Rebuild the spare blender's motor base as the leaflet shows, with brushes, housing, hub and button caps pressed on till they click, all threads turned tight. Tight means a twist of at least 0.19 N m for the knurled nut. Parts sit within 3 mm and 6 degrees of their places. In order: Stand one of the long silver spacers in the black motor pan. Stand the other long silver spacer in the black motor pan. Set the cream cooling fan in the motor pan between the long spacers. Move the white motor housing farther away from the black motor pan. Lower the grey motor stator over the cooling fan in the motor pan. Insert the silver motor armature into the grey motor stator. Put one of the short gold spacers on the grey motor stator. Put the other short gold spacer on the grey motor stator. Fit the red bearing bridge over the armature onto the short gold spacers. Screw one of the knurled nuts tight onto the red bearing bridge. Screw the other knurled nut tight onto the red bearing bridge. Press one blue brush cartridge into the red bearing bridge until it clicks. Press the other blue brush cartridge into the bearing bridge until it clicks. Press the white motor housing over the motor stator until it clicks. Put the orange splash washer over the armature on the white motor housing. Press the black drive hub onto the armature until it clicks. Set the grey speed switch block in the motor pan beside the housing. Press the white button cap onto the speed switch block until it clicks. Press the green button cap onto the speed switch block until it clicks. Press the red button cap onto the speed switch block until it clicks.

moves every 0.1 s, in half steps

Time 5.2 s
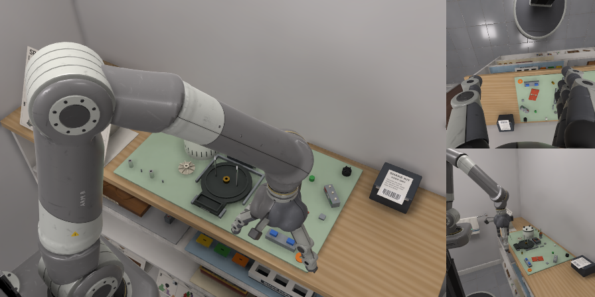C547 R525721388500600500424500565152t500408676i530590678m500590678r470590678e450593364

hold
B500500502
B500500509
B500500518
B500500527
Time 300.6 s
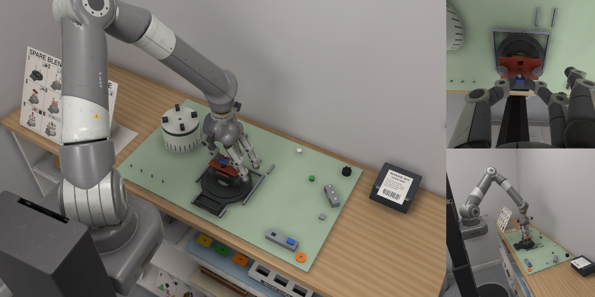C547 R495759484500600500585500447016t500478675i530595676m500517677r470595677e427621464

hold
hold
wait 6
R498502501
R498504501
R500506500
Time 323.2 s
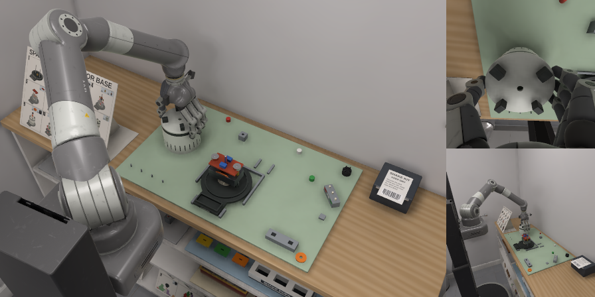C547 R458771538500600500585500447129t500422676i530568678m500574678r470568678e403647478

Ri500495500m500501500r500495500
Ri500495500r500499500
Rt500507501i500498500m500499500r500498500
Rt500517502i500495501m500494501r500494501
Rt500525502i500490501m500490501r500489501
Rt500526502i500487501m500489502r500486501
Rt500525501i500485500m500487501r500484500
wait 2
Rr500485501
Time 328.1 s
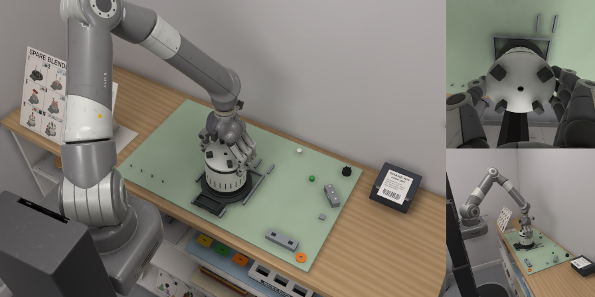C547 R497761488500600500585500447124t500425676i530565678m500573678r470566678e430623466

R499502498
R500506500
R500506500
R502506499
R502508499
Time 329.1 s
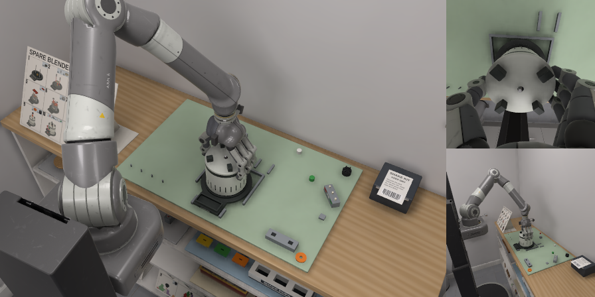C547 R497765487500600499585500447124t500425676i530565678m500573678r470566678e431625468

R500508500
R500508500
R500508500
R500510500
R499514498
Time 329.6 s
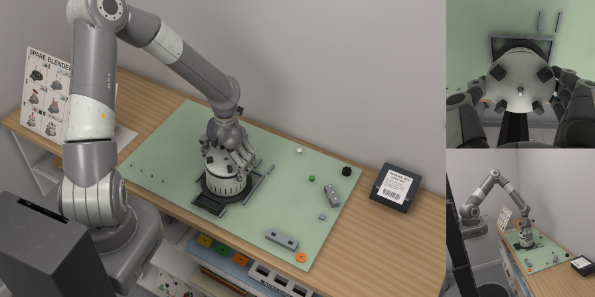C547 R497767488500600500585499447125t500425675i530565678m500573678r470566678e432626469

R499516498
R499520498
R500522500t500526502i500487501m500488502r500486501
R499520498
hold
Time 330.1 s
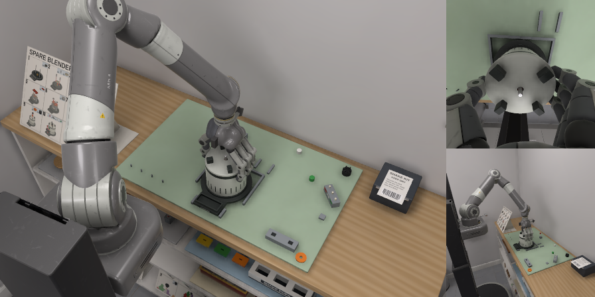C547 R497767488501600500585499447125t500425675i530565677m500573678r470565678e432626469

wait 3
R499516498t500513502i500493501m500494501r500493501
R499510498t500499500i500499500m500500501r500500501
R499506498t500498500i500501500m500501500r500501500
R499500498t500498500i500503500m500502500r500502500
R499484498t500497500i500504500m500503500r500503500
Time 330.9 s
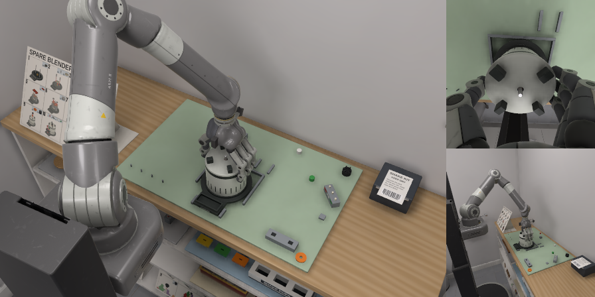C547 R497767488500600499585499447129t500422675i530567677m500575678r470568678e432626469

R499470498t500494500i500510500m500508500r500511500
R500466500t500493501i500513501m500510500r500514500e485486488
R500474500t500496501i500511500m500505500
R500486500i500505500m500499500r500505500
Rr500501500
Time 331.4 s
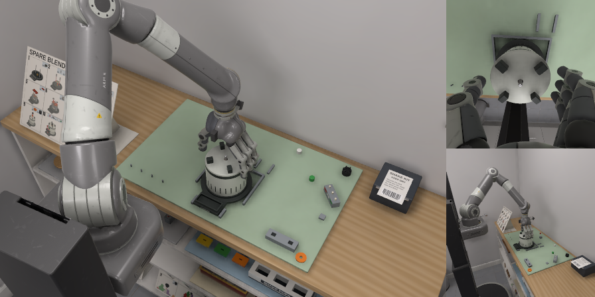C547 R497761487500600500585500447144t500416676i530581678m500583678r470582678e429623466

hold
hold
hold
Rt500499500i500507499m500502500r500507498
Rt500496501i500517495m500504500r500521493
Rt500493500i500532487m500507500r500529489
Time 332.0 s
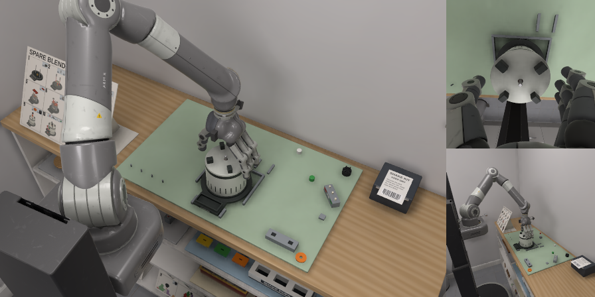C547 R497761487500600500585500447148t500413676i530593675m500585678r470595674e429623466

Rt500494501i500530486m500507500r500528486
Rt500496500i500522487r500519488
Rt500498500i500513490r500513491
Rr500508494
Ri500505496r500505496
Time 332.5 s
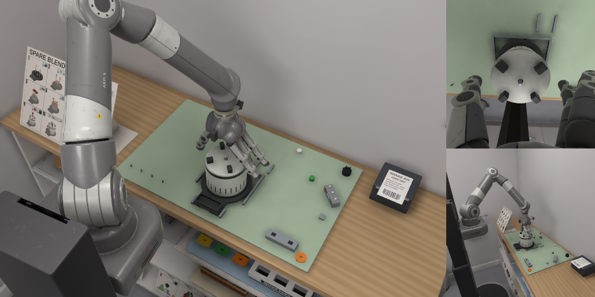C547 R497761487500600500585500447152t500407676i530620661m500591678r470623659e429623466

R502496499t500504500i500505496m500496500
R502482499t500512500m500488500
R503468497500498500500m500488500
R514460480500490500500t500510499m500489499
R533458456500484500500t500508499m500489499
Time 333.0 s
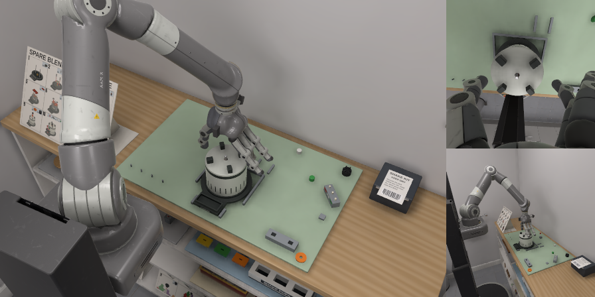C547 R498754486500600500587499450134t500419676i530623659m500577678r470623659e429619462

R557470428500480500500t500507500m500489500
R574488405500476500500t500507500m500488500
R582506398501474502500t500507500m500487500
R583518395498476501500t500507500m500488500
R581528396498478501500t500508499m500488500
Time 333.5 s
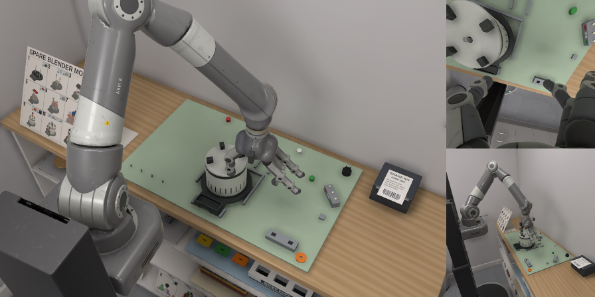C547 R520753458500600500596500473103t500431676i530623659m500557678r470623659e448613453

R580538398500478500500t500508500m500487499e594518484
R578546399501478497500t500509500m500488495
R577554401499478498500t500510500m500488489
R572564407499480498500t500510500m500487484
R566574414499480498500t500510500m500489488
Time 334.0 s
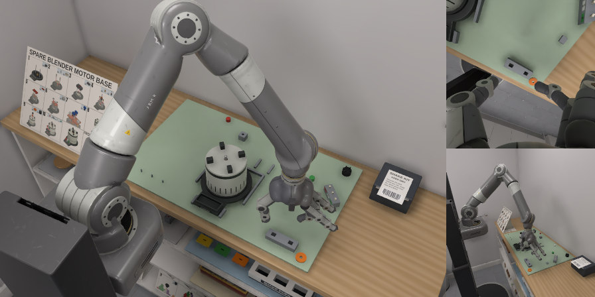C547 R541769432499600500600501493069t500443676i530623659m500535664r470623659e477622447

R558584425502480499500t500510499m500497493
R548588440502484499500t500511493m500497498
R530580461501488497500t500512488
R515564482500492496500t500512484m500497500
R506544493499494496500t500512489m500499500
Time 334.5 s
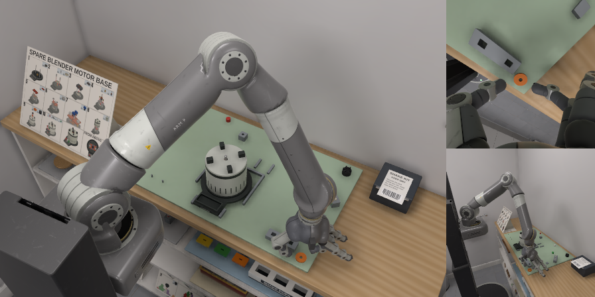C547 R550789419499600500600501506046t500462663i530623659m500531660r470623659e499637439

R502528499t500505500i500500499m500494498r500500499e512520504
R501514502t500496504i500502498m500499500r500502498e504510505
Rt500499498e502502499
Rt500501495m500502501
Rt500504495
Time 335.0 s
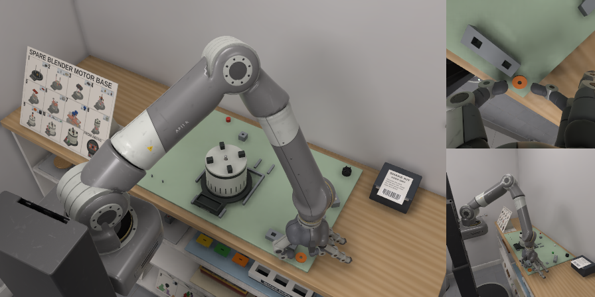C547 R550792419500600500600500507041t500466658i530622659m500529660r470622659e501639439

Rt500503498
hold
Rt500502500i500504497r500504496
hold
Ri500502498
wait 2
R498504501
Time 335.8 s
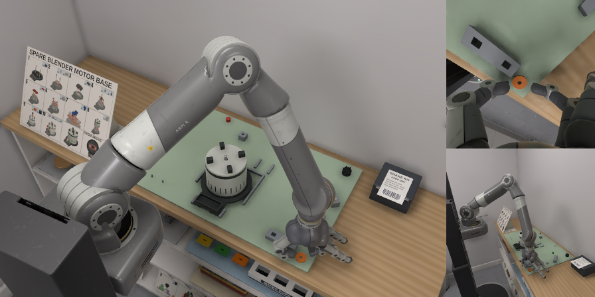C547 R550792419500600500600500507039t500468658i530625657m500529660r470622659e501639439

R498506501
R499508498
R499508498
R500508500
R500508500
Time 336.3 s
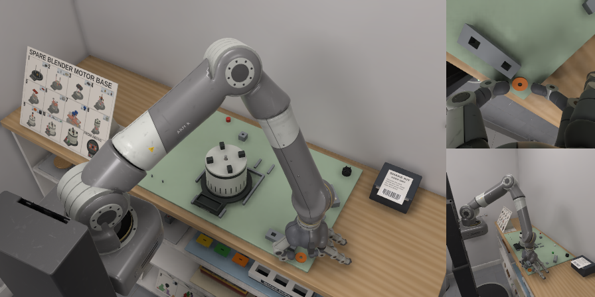C547 R550794419500600500600500507039t500468658i530625657m500529660r470622659e502641439

R500508500
R500506500
R500504500
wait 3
Rm500501501
hold
Rm500502501
hold
Rt500504500m500497501r500502498
Rt500505500m500496500
